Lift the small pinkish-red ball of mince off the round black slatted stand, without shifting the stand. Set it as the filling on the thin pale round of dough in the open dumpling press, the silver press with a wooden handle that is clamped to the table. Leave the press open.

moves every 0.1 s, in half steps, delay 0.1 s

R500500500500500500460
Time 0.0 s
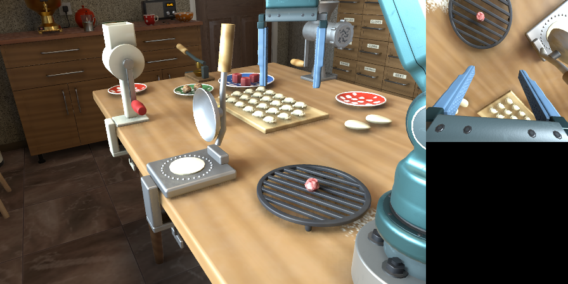C524 R531543402500600500406500533080

R501502497499502503460
R502506493496504506460
R504514486487510511486
R507522476481516517500
R508526470474522522500
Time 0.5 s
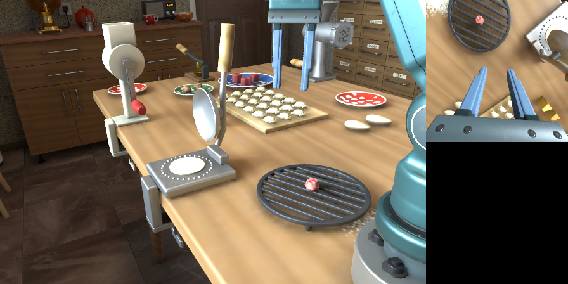C524 R532544401496600496407498536036

R511528464471524527500
R512530462468526528500
R511530460468526528500
R513530459468526528500
R513530459469526528500
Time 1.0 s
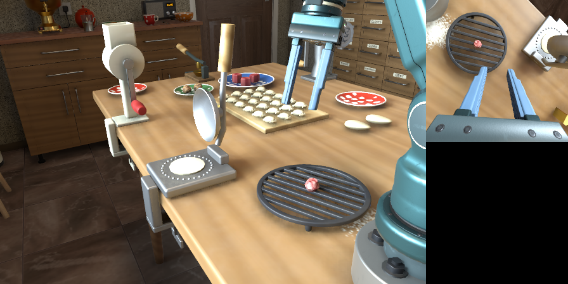C524 R534551393474594477416490554036

R513530459468526528500
R511530460468526528500
R511532460468526528500
R509532461469526528500
R510534463469526528500
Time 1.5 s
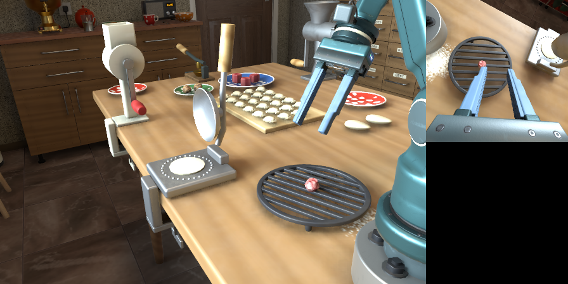C524 R537557384450579464431489571036

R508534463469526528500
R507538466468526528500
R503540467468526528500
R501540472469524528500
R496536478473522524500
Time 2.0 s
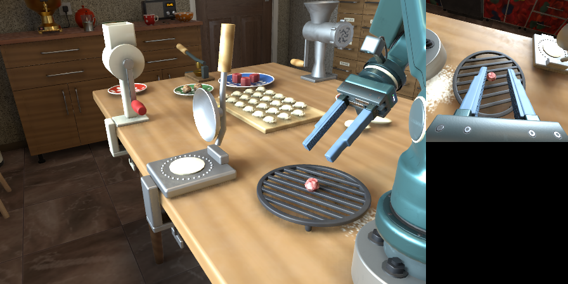C524 R538565377428557460448494585036

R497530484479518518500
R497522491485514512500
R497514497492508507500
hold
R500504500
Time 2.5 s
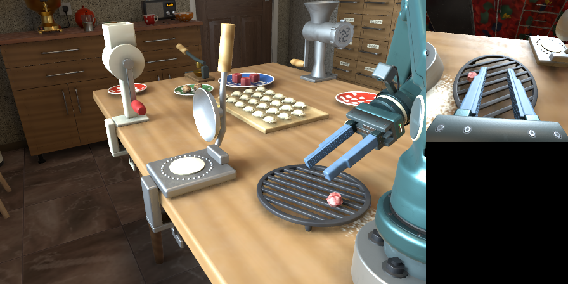C524 R537570374418543462458500591036

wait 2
R500500500
R501500497
R502500489500504500500
R506500475500506500500
R511500454498512501500
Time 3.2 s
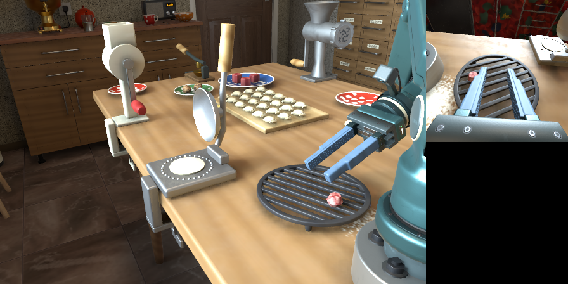C524 R538571373417543463459500591036

R515502440498514501500
R514510444500514500500
R509516459500510500500
R505526477
R502530489500502500497
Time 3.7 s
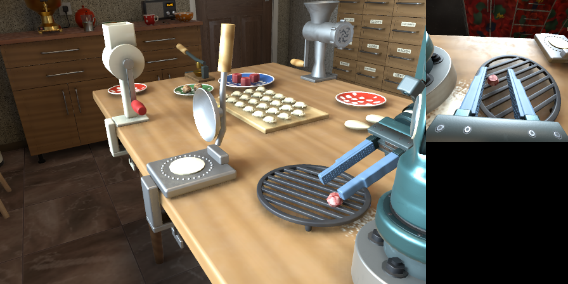C524 R540572363414542471468500595036

R501526496500500500496
R500518500
R500510500500500500497
hold
R500502500500500500497
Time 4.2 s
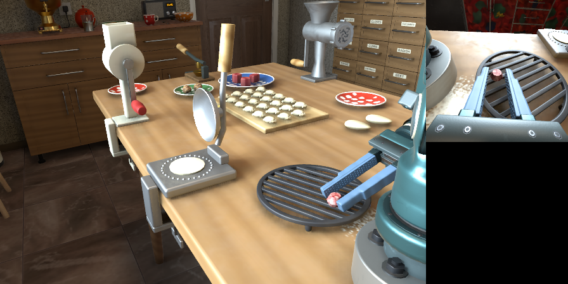C524 R540577362414542471468500595029

hold
R500500500499500498497
hold
hold
R500498500500500500497
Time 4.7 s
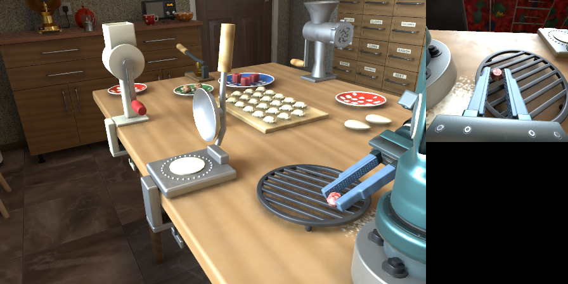C524 R540577362414542471468500595023

R498488501500504500500
R495478504501508502500
R479466514501518502500
R460458525501526502500
R438464535501536502500
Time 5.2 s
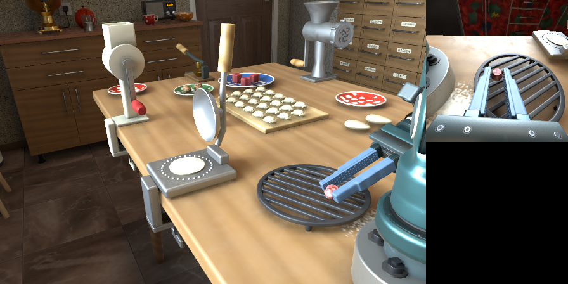C524 R538573364412542477475500597021

R420474545501542502500
R412484550499548504500
R408490551499548504500
R407496554501550504500
R405502555501550504500
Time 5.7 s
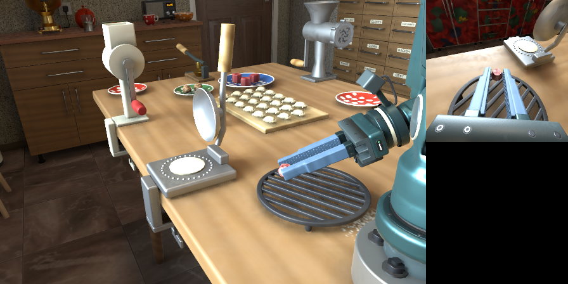C524 R521568373409540505506500600021

R407508556501550502500
R411512555499548503500
R420514551501544502500
R430516548501540502500
R439516545500536500500
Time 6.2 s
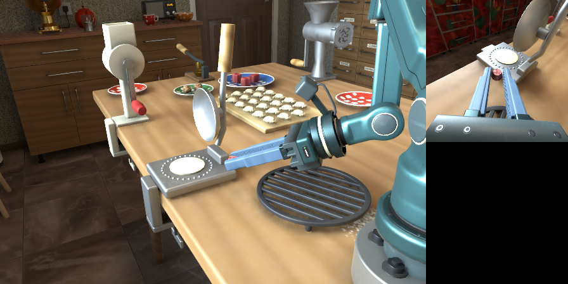C524 R502570385415538536539500592021

R446514540500532500500
R451512536503528501500
R455510535503524501500
R454510533503520501500
R456508532501518502500
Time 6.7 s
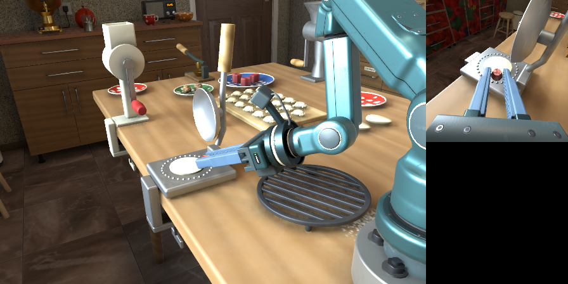C524 R491572393424538553558500582021

R461510528501514502500
R468510524500510500500
R478510516500506500500
R487510511
R494506506
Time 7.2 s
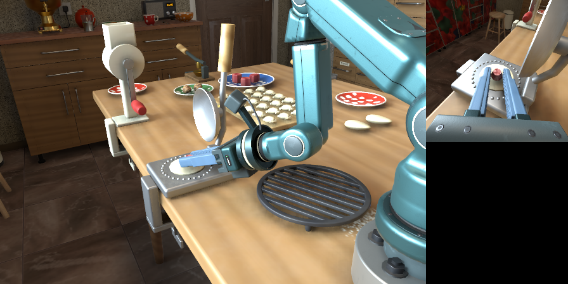C524 R484574398429537560564500577021

hold
R498500501
hold
hold
R500500500500500500511
hold
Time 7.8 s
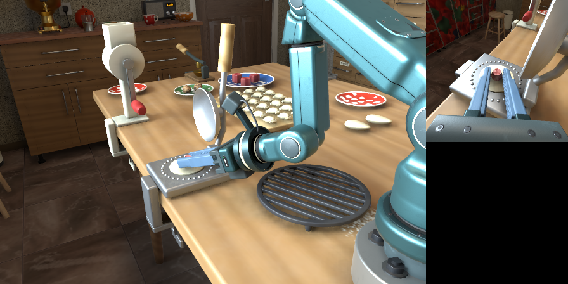C524 R483575399429537560564500576022

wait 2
R503498497
R509494490500498500500
R521488482499494498500
R533484474499488496500
R538480470497482497500
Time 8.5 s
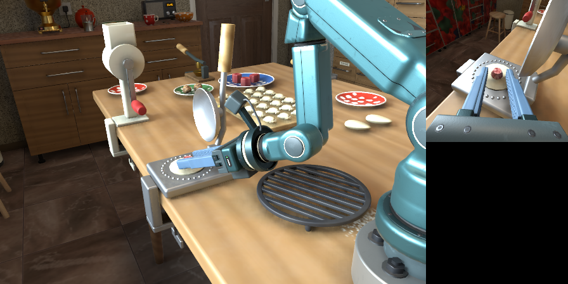C524 R485574397429538559564500577032

R540482469496480495500
R540480469496476495500
R542480468497472492500
R544476468497470492500
R548472466497466491500
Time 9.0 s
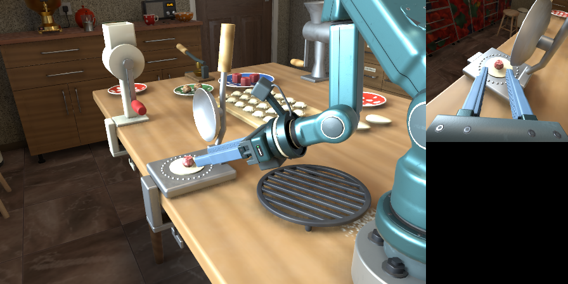C524 R493570391422541547551500586032

R548466466495466491500
R548464466494464489500
R541466473496468489540
R533472480497474491540
R521482486498484494530
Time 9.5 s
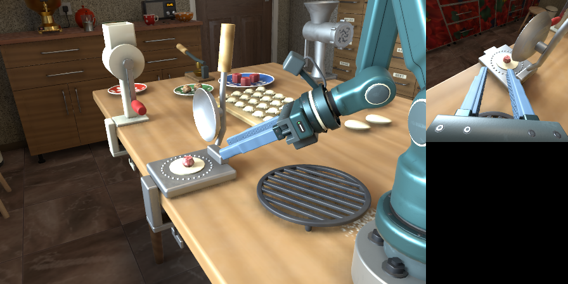C524 R503563384416548525529500596050

hold
R503496497
hold
hold
hold
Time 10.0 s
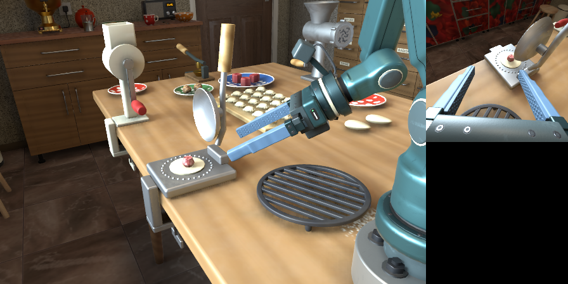C524 R505561382415550519522500598080

hold
hold
hold
hold
hold
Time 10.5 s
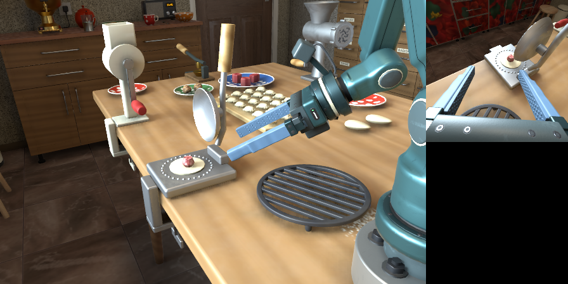C524 R505560382415550519522500598080

hold
hold
hold
hold
hold
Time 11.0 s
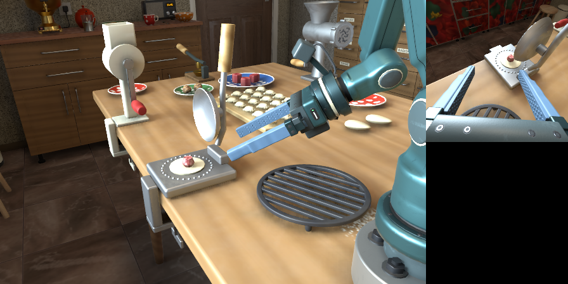C524 R505560382415550519522500598080

done
